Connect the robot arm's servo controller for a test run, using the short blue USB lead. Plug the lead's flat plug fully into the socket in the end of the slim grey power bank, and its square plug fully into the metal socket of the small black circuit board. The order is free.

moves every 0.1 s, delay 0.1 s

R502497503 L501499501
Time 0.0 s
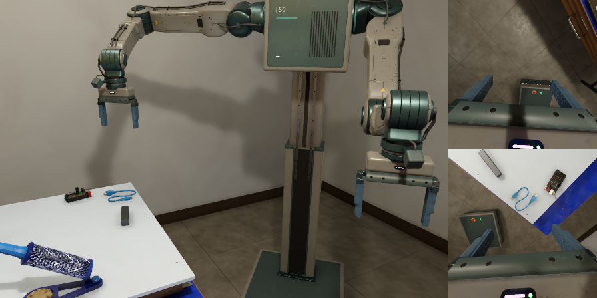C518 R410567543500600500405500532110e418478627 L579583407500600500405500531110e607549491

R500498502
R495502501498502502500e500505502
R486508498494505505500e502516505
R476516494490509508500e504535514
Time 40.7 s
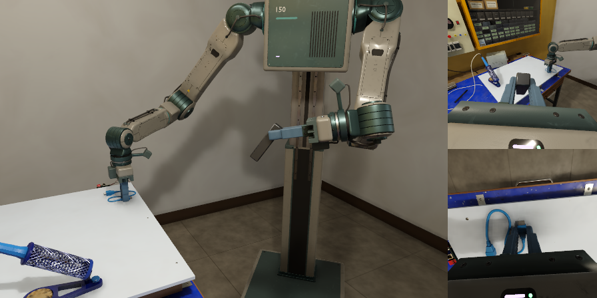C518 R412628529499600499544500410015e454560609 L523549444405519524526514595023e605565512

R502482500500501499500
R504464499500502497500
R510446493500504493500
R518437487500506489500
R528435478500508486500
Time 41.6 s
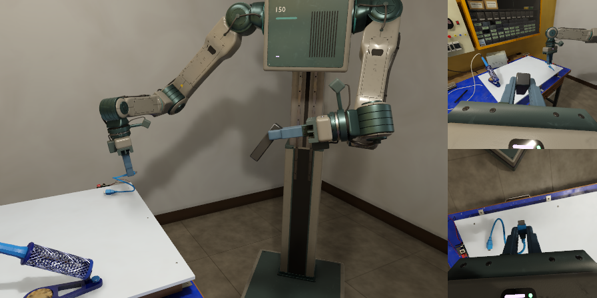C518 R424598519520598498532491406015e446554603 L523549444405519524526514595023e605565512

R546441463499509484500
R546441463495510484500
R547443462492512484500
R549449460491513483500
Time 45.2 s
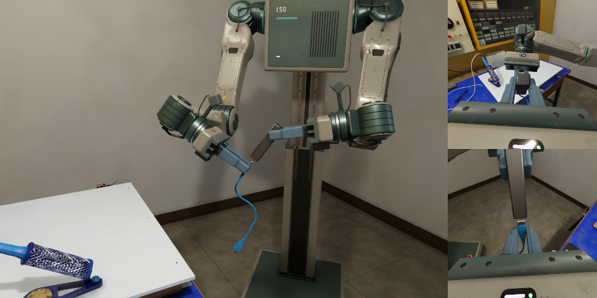C518 R511569444578555470474486405015e496562543 L523549444405519524526514595023e605565513

R503495501
R503495501
R503495501
R503494501
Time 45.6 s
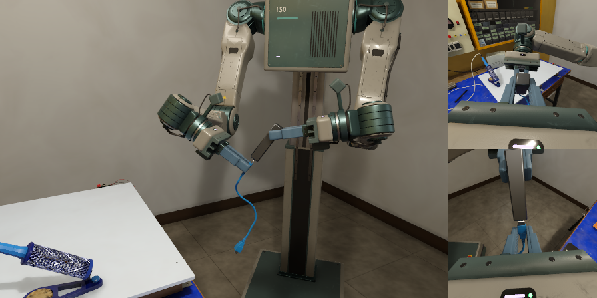C518 R512568444578555470474486405015e497562543 L523549444405519524526514595023e605565513

R504494501
R504494501
R504494501
R504493501
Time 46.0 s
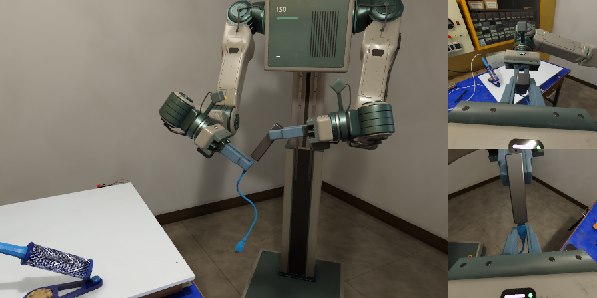C518 R512567444578555470474486405015e497562543 L523548444405519524526514595023e605565513

R505492501
R505492500
R506492500
R506491500
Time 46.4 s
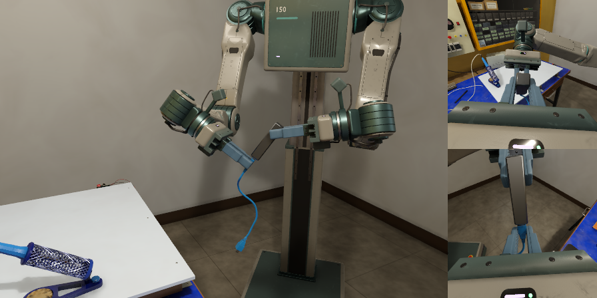C518 R513566444577556470474486405015e498562542 L524548444405518524526515595023e605565512

R506491500
R506491500
R506491500
R507490500
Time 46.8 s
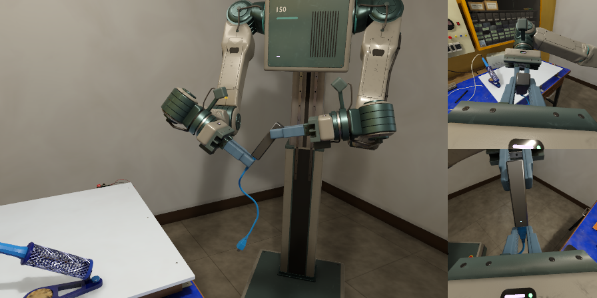C518 R514565443577556471474486405015e499562542 L524548443405518524526515595023e605565512

R507489500
R508488500
R500499501499500499500 L500499501500500500500
R500500501
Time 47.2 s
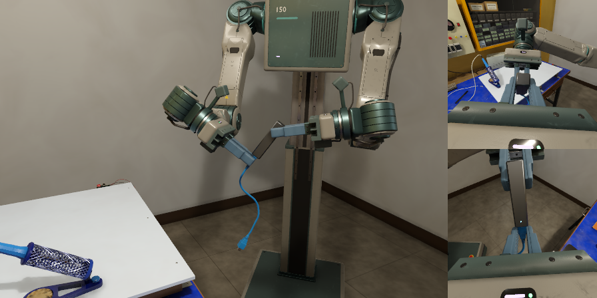C518 R514564444577557470473486405015e499562542 L524547443405518524527515595023e606565512

hold
hold
hold
hold
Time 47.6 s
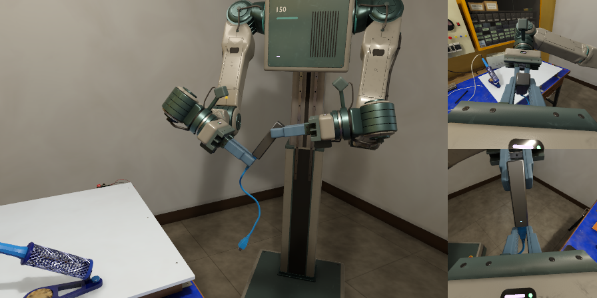C518 R514565443577556470473486405015e499562542 L524547443405518524527515595023e605565512

R501498501
R501498501499499499500 L501499502500500500528
hold
hold
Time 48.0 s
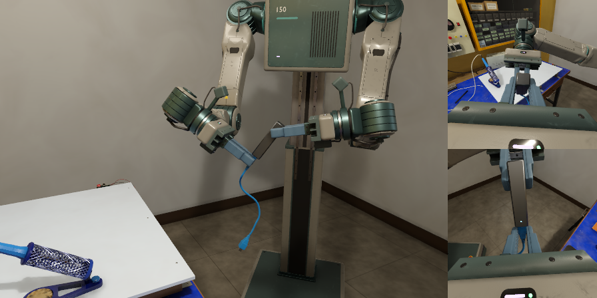C518 R514565443578555470474486405015e498562542 L524547443405518524527515595024e605565512

hold
L501498501
hold
hold
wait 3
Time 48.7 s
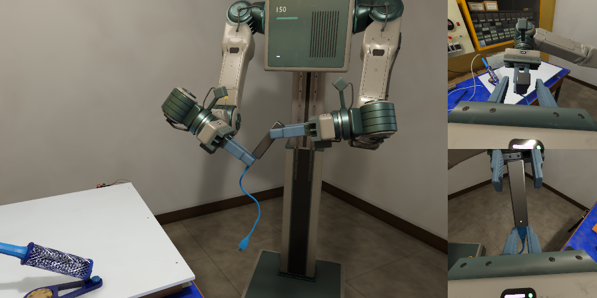C518 R514565443578555470474485405015e498562542 L524547444405518524527514595051e605565512

L500498502
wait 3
R493510501
R483521503
R469527509501500502500
R458524517501500504500
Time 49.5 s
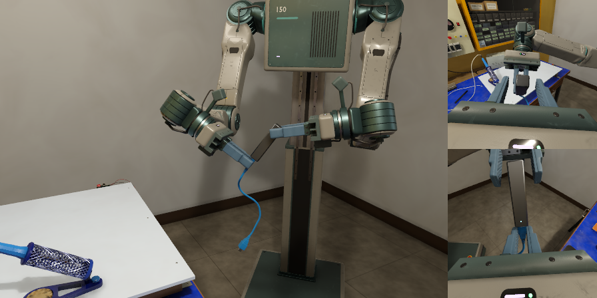C518 R511569444578555470474485405015e495562544 L524547444405518524527514595051e605565512

R451509527502499508500
R448493536503499511500
R448480541504498513500 L500498502
R448475543504498514500
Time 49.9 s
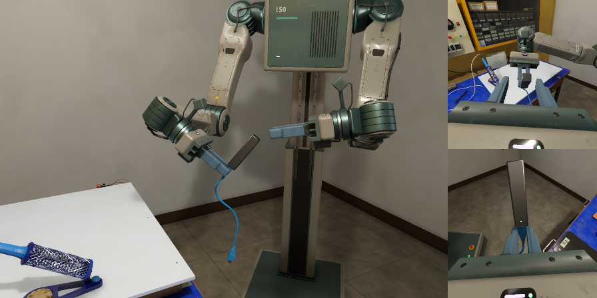C518 R496572452573562472476485404015e485563550 L524547444405518524527514595051e605565512

R448476544503499513500
R447480544502500513500
R446486545501501513500
R445492546501502513500
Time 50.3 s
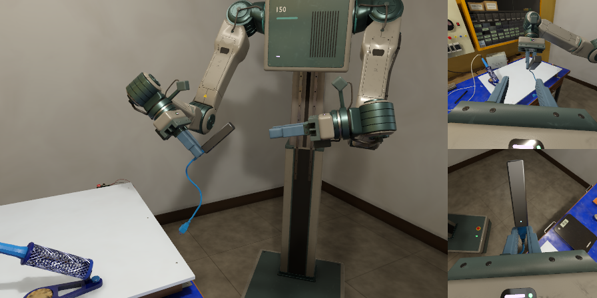C518 R479565466563574475479485403015e471561559 L524547444405518524527514595051e605565512

R445497547500501513500
R445500547501501514500
R446501547501500514500
R446501546503499514500
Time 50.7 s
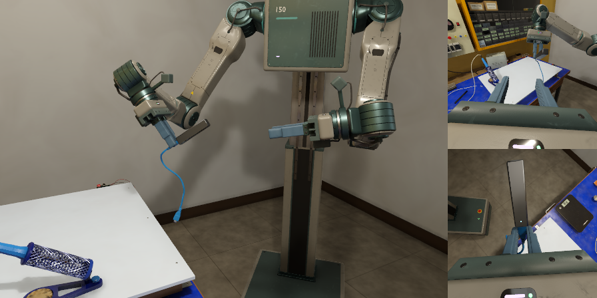C518 R460565481551582474480482404015e457558574 L524547444405518524527514595051e605565512

R445501546504499514500
R445501546505498514500
R445501546506498514500
R445500547507497514500
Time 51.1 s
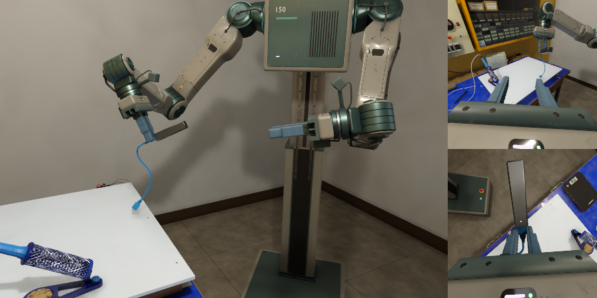C518 R442566495538590479484484403015e444551589 L524547444405518524527514595051e605565512

R445501547510497514500
R445500547511496513500
R446501546511497513500
R446500546508497513500
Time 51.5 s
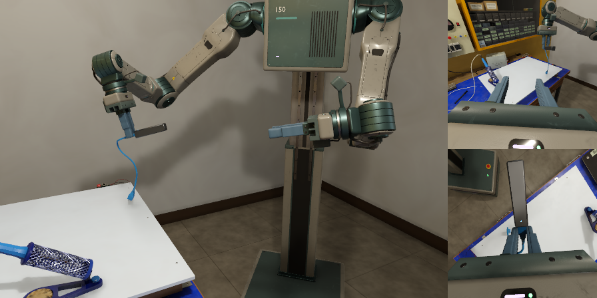C518 R424566510524596489489492401015e436542599 L524547444405518524527514595051e605565512

R445501546506498514500
R447503544505498514500
R457513530504499513500
R472526510504499512500
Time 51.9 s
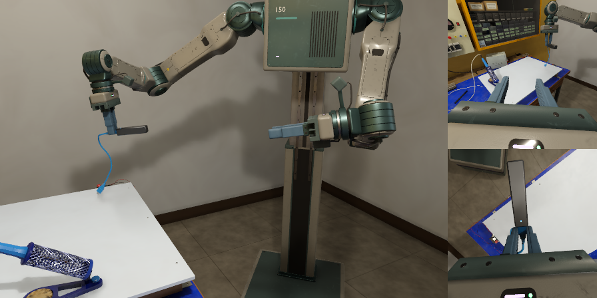C518 R406568525510599497493498400015e430532611 L524547444405518524527514595051e605565512

R492538486502499509500
R509545467501500505500
R521547457501504502500
R525548454500510501500 L502499500
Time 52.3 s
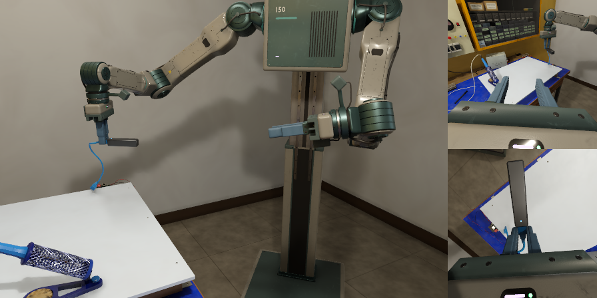C518 R403580521501600500493500400015e438545601 L524547444405518524527514595051e605565512

R525551456500520501500
R523554461500531501500
R520558467500539500500
R517558473499543500500
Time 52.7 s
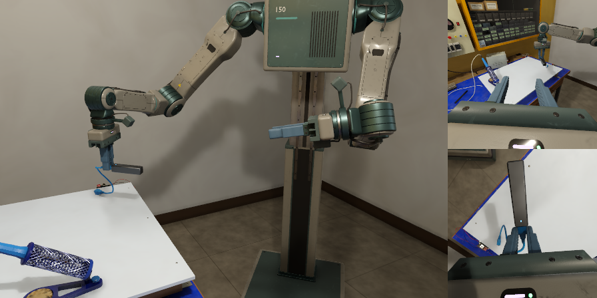C518 R409597508500600500470500405015e450556587 L524547444405518524527514595051e605565512

R514556479499541500500
R511551484499538500500
R508543489500532500500
R506536493500526500500
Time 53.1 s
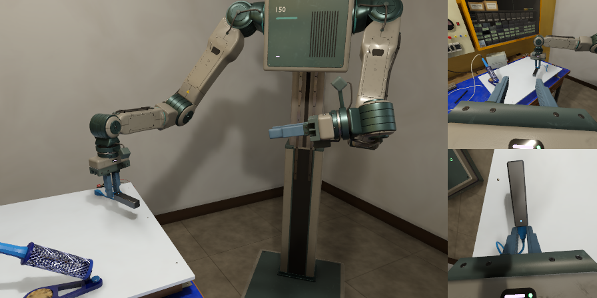C518 R413616501501600500432500427015e458561579 L524547444405518524527514595051e605565512

R504526496500516500500
R503519498
R502510499
R502505500
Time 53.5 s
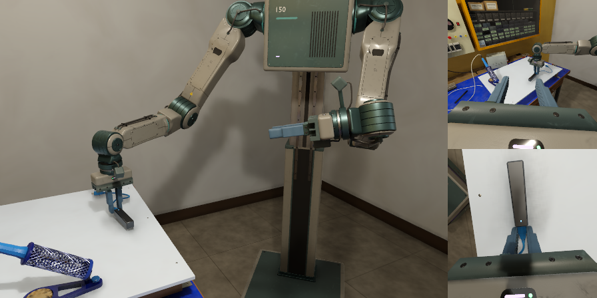C518 R413625499501600500420501440015e461562576 L524547444405518524527514595051e605565512

hold
hold
hold
hold
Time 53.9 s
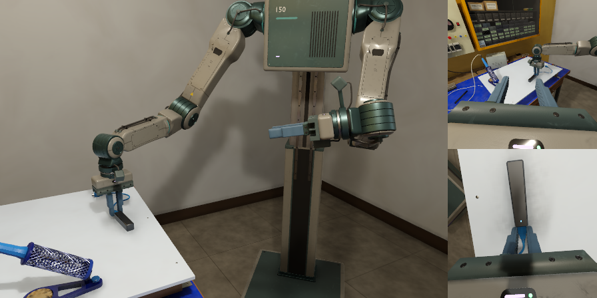C518 R414626499501600500420501440015e461562576 L524547444405518524527514595051e605565512

hold
hold
R502498501
hold
hold
hold
R501498500500500501515
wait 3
